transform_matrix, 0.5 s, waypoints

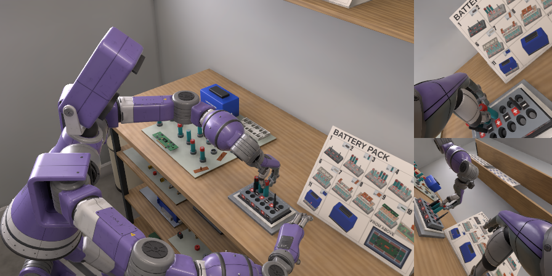R 657 -246 151, 56 48 -68, 21 71 68, 96, tips 15 -12 123, 21 106 124, 4 106 125, -13 107 122. L 628 65 93, -5 6 -100, -85 -53 2, 11, tips 15 -32 124, 23 -57 125, 7 -58 125, -10 -43 56. Base. Camera 367 -1087 1105, 4 82 -57, 100 -8 -3
right matrix: -0.801 0.211 0.561 0.657 0.521 0.706 0.480 -0.246 -0.295 0.676 -0.675 0.151; gripper: 0.096; thumb: 0.015 -0.012 0.123; index: 0.021 0.106 0.124; middle: 0.004 0.106 0.125; ring: -0.013 0.107 0.122
left matrix: 0.530 -0.846 -0.054 0.628 -0.844 -0.533 0.057 0.065 -0.077 0.016 -0.997 0.093; gripper: 0.011; thumb: 0.015 -0.032 0.124; index: 0.023 -0.057 0.125; middle: 0.007 -0.058 0.125; ring: -0.010 -0.043 0.056
base: 0.000 0.000 0.000

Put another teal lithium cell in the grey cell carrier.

right matrix: -0.801 0.210 0.561 0.656 0.521 0.706 0.480 -0.246 -0.295 0.677 -0.675 0.151
left matrix: 0.531 -0.846 -0.053 0.629 -0.844 -0.533 0.057 0.065 -0.076 0.015 -0.997 0.080; gripper: 0.000; thumb: 0.015 -0.046 0.120; index: 0.023 -0.055 0.125; middle: 0.006 -0.048 0.120
